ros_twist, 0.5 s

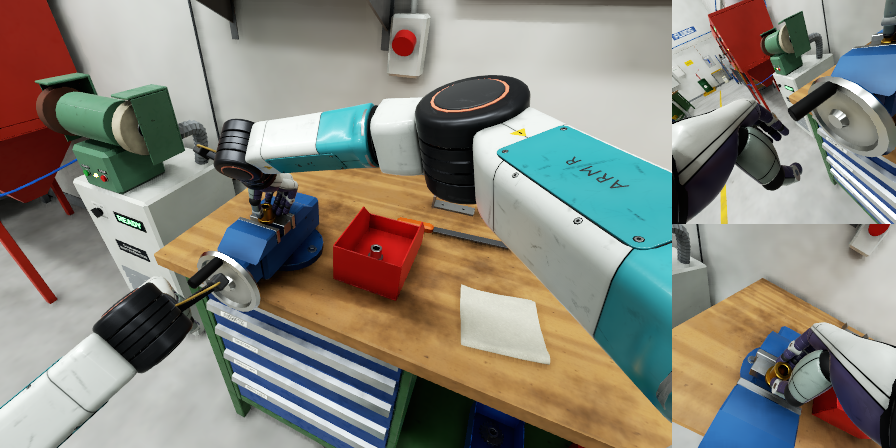R 713 -76 1064, 18 18 -97, 71 -71 0, 19, tips 15 31 122, 22 64 123, 4 65 123, -12 59 120, -27 60 108. L 548 101 989, 30 -17 -94, -85 -49 -18, 46, tips 15 -17 122, 21 -78 123, 4 -78 123, -12 -79 120, -28 -80 107. Camera 115 -28 1446, 76 -26 -59, -32 -95 0

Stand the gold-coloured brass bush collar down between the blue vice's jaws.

right_twist: {linear: {x: 0.001, y: 0.000, z: 0.001}, angular: {x: 0.00, y: 0.00, z: 0.00}}
right_gripper: {position: 0.006}
right_thumb: {thumb_x: -0.003, thumb_y: -0.042, thumb_z: 0.014}
right_index: {index_x: 0.003, index_y: 0.025, index_z: 0.006}
right_middle: {middle_x: -0.001, middle_y: 0.018, middle_z: 0.006}
right_ring: {ring_x: 0.000, ring_y: 0.000, ring_z: 0.000}
right_little: {little_x: 0.000, little_y: 0.000, little_z: 0.000}
left_twist: {linear: {x: 0.018, y: -0.020, z: -0.002}, angular: {x: 0.00, y: 0.00, z: 0.00}}
left_gripper: {position: 0.046}
left_thumb: {thumb_x: 0.000, thumb_y: 0.000, thumb_z: 0.000}
left_index: {index_x: 0.000, index_y: 0.000, index_z: 0.000}
left_middle: {middle_x: 0.000, middle_y: 0.000, middle_z: 0.000}
left_ring: {ring_x: 0.000, ring_y: 0.000, ring_z: 0.000}
left_little: {little_x: 0.000, little_y: 0.000, little_z: 0.000}
